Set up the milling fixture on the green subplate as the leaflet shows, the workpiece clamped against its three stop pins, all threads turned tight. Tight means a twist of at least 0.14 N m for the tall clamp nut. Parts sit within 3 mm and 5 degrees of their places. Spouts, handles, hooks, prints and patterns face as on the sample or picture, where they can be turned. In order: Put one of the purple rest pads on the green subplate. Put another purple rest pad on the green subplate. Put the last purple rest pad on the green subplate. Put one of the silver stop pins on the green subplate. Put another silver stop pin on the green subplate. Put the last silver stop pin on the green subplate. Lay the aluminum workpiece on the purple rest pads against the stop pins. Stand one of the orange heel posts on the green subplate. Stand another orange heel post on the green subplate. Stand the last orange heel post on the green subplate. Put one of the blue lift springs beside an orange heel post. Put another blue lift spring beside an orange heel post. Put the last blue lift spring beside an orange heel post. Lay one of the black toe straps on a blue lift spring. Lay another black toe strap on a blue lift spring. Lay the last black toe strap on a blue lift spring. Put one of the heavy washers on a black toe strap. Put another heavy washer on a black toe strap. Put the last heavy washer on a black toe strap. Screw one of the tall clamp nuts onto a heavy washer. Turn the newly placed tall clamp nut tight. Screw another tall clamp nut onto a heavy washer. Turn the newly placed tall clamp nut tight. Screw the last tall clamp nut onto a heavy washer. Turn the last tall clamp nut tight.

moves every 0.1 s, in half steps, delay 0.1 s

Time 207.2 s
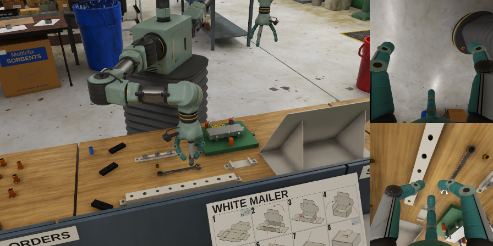C531 R500664471502600492488508599030t500477647i520511647m480512647e429604491 L605632699500600500457500410142t500582647i571459647m429459647e549559740

R418510393494508498500
R418508393494508498500
R418508393494508498500
R418510393494508498500
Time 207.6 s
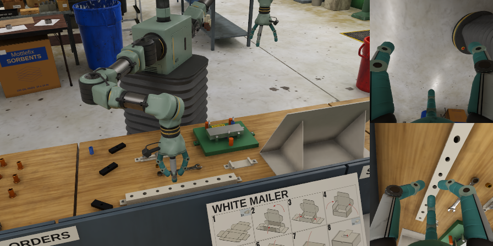C531 R486667453503599490492511599030t500477647i520511647m480512647e422604493 L604632699500600500457500410142t500582647i571459647m429459647e549559740

R418510393494508498500
R419510394494506498500
R421508399494506498500
R427508407494506498500
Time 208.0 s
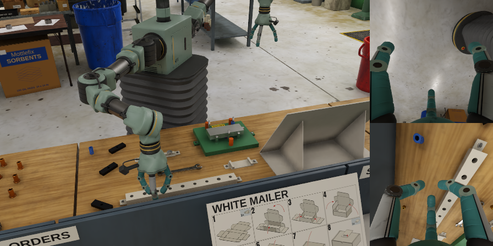C531 R474668437504599487497513599030t500477647i520511647m480512647e422605493 L605632699500600500457500410142t500582647i571459647m429459647e549559740

R438506421494506498500
R452504439
R465508457496504499500
R476516472
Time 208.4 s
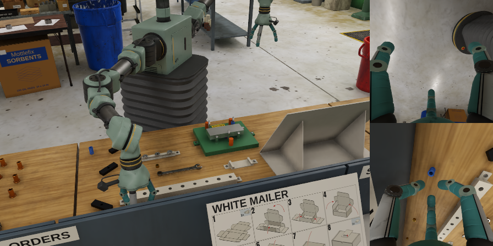C531 R462671420505599485500515599030t500477647i520511647m480512647e427606491 L604632698500600500457500410142t500582647i571459647m429459647e549559740

R486524486
R492526494
R496518499
hold
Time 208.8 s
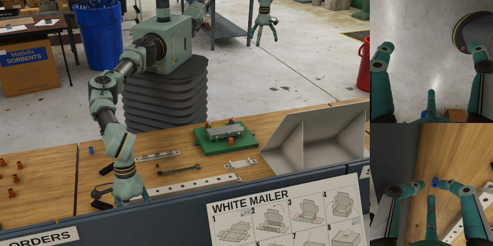C531 R459674416505599484501516599030t500477647i520511647m480512647e430607490 L605632698500600500457500410142t500582647i571459647m429459647e549559740

hold
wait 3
R500496503
R500496506
hold
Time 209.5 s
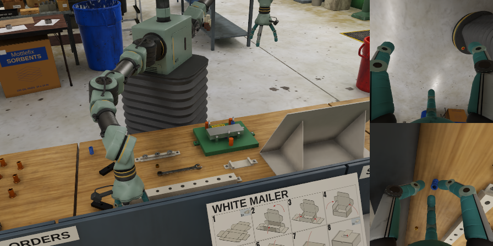C531 R459676415505599483501517599030t500477647i520511647m480512647e431607490 L604632698500600500457500410142t500582647i571459647m429459647e549559740

hold
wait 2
R502500504
R503504508
R503510508
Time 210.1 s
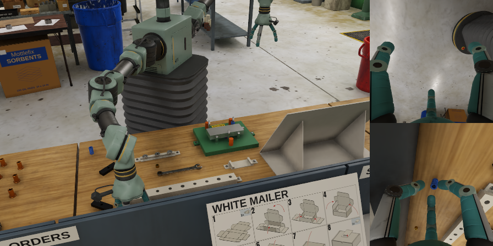C531 R459676416505598483501517599030t500477647i520511647m480512647e430607490 L604632698500600500457500410142t500582647i571459647m429459647e549559740

R502512507
R500516506
R500520503
R500522503
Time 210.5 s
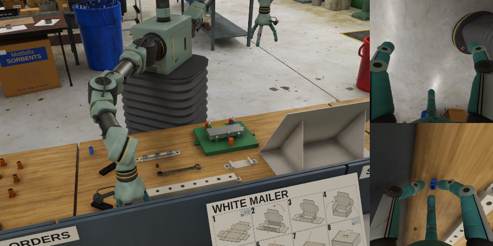C531 R459678416505598483501517599030t500477647i520511647m480512647e430608491 L604632698500600500457500410142t500582647i571459647m429459647e549559740

R499522502
R497514503
R497506503499500502500
hold
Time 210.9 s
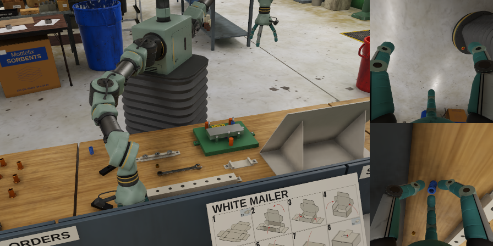C531 R460682417505599484501516599030t500477647i520511647m480512647e431609490 L605632698500600500457500410142t500582647i571459647m429459647e549559740

hold
hold
R499496502t500505500i496498500m504498500
Rt500506500i495497500m505497500
Rt500506500m505497500
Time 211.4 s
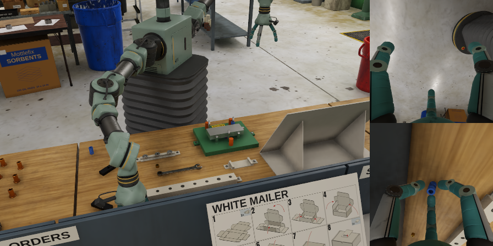C531 R459683417504598483501517599029t500478647i519511647m480511647e431609490 L604632698500600500457500410142t500582647i571459647m429459647e549559740

Rt500506500i495497500m505497500
Rt500506500i495497500m505497500
Rt500506500i495497500m505497500
Rt500502499i497498499
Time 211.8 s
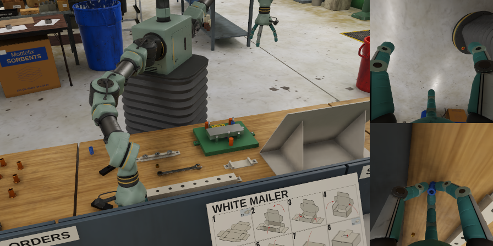C531 R459683417504598483501517599016t500485647i514508647m486508647e431609490 L605632698500600500457500410142t500582647i571459647m429459647e549559740

Rt500504498i495497497m505497497
Rt500507496i491495494m509495494
Rt500510495i488493493m512493492
hold
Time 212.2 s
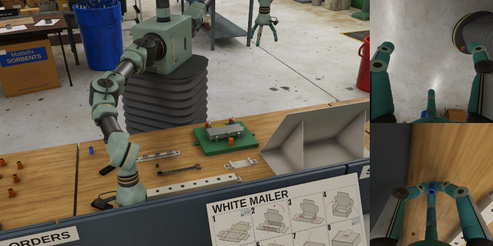C531 R459683417504598483501517599012t500487647i513507647m487507647e431609490 L605632698500600500457500410142t500582647i571459647m429459647e549559740

Rm511494494
hold
hold
R499482502
R500466503
